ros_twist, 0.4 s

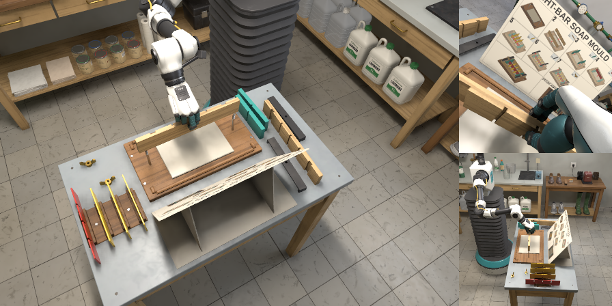R 483 -547 153, 0 0 -100, 100 0 0, 9, tips 14 33 124, 24 57 126, 6 58 125, -10 40 58, -21 39 53. Base. Camera 1112 -791 970, -47 30 -83, 49 87 4

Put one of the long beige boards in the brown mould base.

twist: {linear: {x: 0.166, y: 0.005, z: -0.078}, angular: {x: 0.00, y: 0.00, z: -0.05}}
gripper: {position: 0.000}
thumb: {thumb_x: 0.000, thumb_y: 0.000, thumb_z: 0.000}
index: {index_x: 0.000, index_y: 0.000, index_z: 0.000}
middle: {middle_x: 0.000, middle_y: 0.000, middle_z: 0.000}
ring: {ring_x: 0.000, ring_y: 0.002, ring_z: -0.003}
little: {little_x: -0.001, little_y: 0.001, little_z: -0.002}
cmd_vel: {linear: {x: 0.000, y: 0.000}, angular: {z: 0.000}}
